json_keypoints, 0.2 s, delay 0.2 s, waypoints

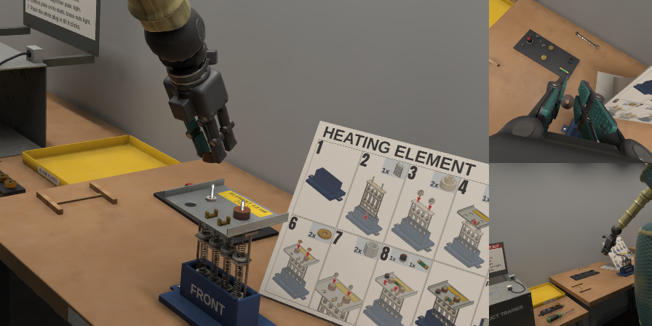R 797 -141 215, 48 21 -85, 40 -92 0, 23. Camera 169 -1254 646, 49 80 -34, 86 -50 9
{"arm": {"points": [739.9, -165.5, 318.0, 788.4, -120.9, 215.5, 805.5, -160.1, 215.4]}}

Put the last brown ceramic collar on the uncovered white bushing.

{"arm": {"points": [702.0, -234.9, 346.4, 764.1, -208.2, 245.5, 769.2, -244.8, 245.7]}}
